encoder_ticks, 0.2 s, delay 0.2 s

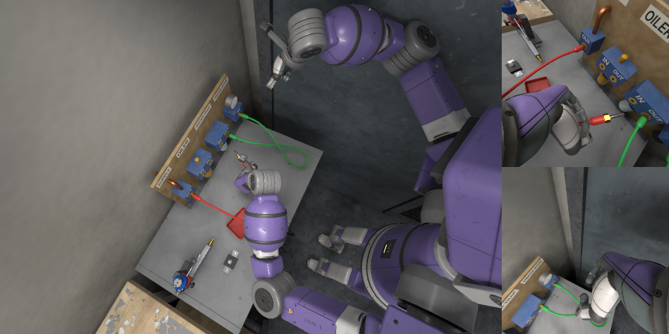R joints 111 48 -76 92 77 -109 133, 508 -249 394, 32 41 -86, 10 -91 -40, 12, tips 18 28 106, 17 66 108, 7 44 74, -10 40 66. L joints 61 13 -57 95 34 -92 144, 512 -60 160, 29 -70 -65, -37 -71 60, 0, tips 18 -37 107, 19 -53 109, 7 -45 62, -10 -43 56. Torso joints 541. Base. Camera 301 160 971, 23 -26 -94, -88 -46 -9
3310,2595,1183,3093,2928,806,3562,12,18,28,106,17,66,108,7,44,74,-10,40,66,2747,2197,1402,3128,2437,997,3686,0,18,-37,107,19,-53,109,7,-45,62,-10,-43,56,541,0,0,2048

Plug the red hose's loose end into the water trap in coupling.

3312,2595,1184,3094,2929,804,3562,12,18,28,106,17,66,108,7,44,74,-10,40,65,2721,2142,1448,3080,2443,1003,3826,0,20,-55,96,23,-35,96,7,-45,62,-10,-43,56,540,0,0,2048
